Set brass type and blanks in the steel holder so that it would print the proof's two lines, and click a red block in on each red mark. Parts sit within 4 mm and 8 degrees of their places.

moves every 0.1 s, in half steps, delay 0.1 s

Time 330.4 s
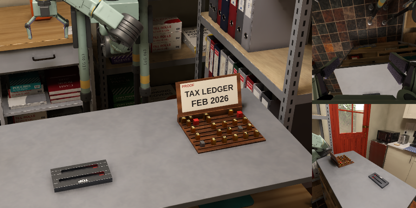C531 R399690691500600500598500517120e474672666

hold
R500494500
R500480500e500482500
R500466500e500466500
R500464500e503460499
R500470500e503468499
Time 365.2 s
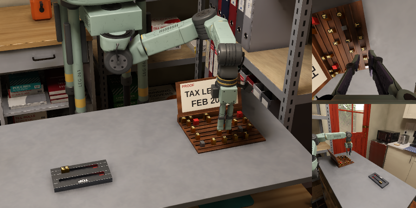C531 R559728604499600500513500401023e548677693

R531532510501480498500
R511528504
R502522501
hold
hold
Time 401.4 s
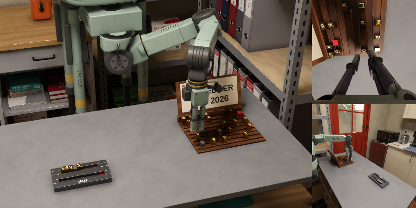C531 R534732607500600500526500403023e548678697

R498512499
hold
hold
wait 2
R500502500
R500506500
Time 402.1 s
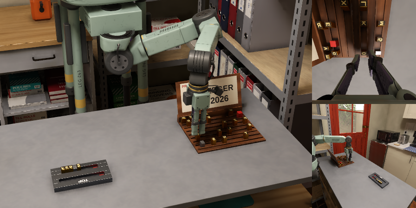C531 R535735608500600500530500405023e548679697

R500510500
R500512500
R500512500
R500510500
R500510500
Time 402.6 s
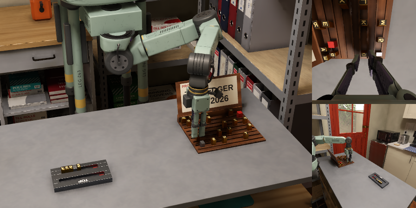C531 R535738608500600500530500404023e549680697

R500510500
R500510500
R500506500
R500504500
hold
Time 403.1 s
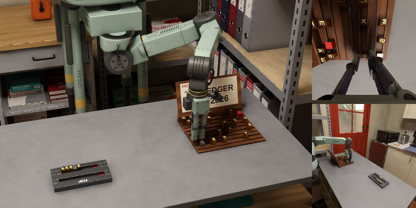C531 R535740608500600500530500404023e549681697

R502500501500498500490
hold
hold
hold
hold
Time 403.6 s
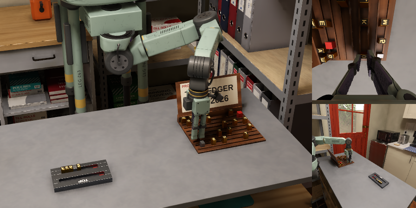C531 R535740608500600500530500405016e549681697

hold
R500482500500500500492
R498464499500502500500
R492452498500510500500
R482450492500520500500e496488486
R461456480500534500504e499494470
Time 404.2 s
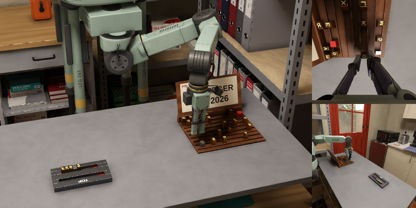C531 R534734607500600500528500404016e548678697

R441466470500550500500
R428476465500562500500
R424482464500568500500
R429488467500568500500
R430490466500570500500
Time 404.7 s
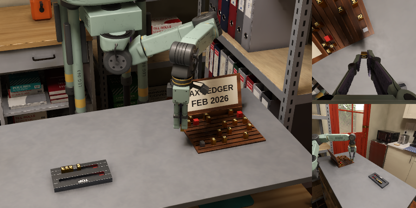C531 R519726600500600500482500402016e547677685

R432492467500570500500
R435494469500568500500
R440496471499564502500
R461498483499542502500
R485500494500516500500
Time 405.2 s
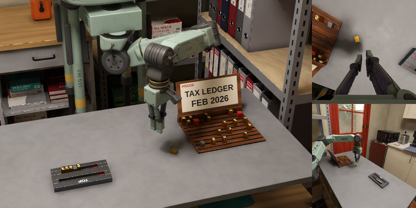C531 R502724592500600500427500432010e545679669

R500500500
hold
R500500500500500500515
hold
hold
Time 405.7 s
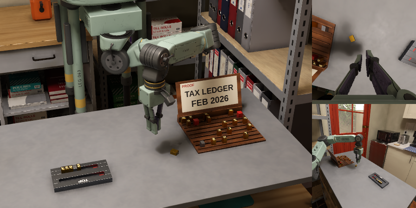C531 R500724591500600500422500437011e544680667

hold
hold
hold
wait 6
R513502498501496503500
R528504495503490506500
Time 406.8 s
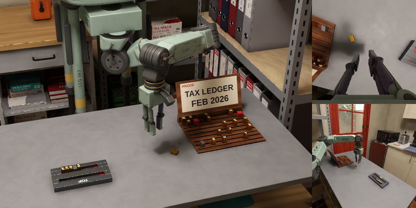C531 R500723591500600500422500437025e544680667

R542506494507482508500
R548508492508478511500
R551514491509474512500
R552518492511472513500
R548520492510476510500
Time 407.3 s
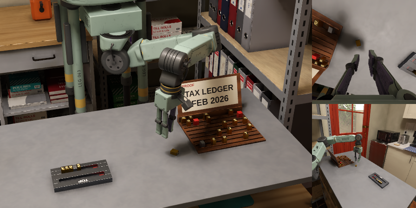C531 R510725589491599505434498425025e546683669

R541522493509480509500
R527526497506486506500
R514530499505490503500
R505526498
R501518498
